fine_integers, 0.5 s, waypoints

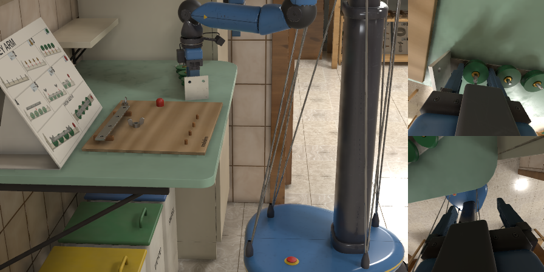R 271 -177 131, 0 0 -100, -4 -100 0, 94. L 392 122 22, 0 0 -100, 24 -97 0, 55. Base. Camera 176 1997 597, 9 -93 -36, -100 -9 -2
27133,-17685,13050,-31403,615,48,9400,39248,12173,2218,-31176,-3805,51,5518,0,0,0

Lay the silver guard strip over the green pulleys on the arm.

27204,-17584,13016,-31403,615,49,9400,39266,12169,2127,-31191,-3761,26,7018,-50,-9,1
